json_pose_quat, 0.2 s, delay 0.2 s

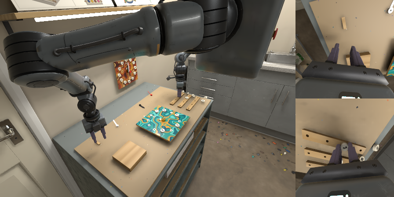R 357 -339 41, 0 0 -100, 48 -88 0, 23. L 451 338 103, 0 0 -100, -36 -93 0, 36. Base. Camera -86 584 633, 55 -66 -52, -79 -61 -7
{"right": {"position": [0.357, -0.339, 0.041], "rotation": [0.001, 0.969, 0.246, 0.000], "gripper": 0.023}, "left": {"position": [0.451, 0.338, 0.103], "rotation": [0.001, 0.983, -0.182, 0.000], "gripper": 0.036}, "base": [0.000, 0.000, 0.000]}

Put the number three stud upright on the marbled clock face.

{"right": {"position": [0.356, -0.333, 0.063], "rotation": [0.001, 0.966, 0.259, 0.000], "gripper": 0.000}}
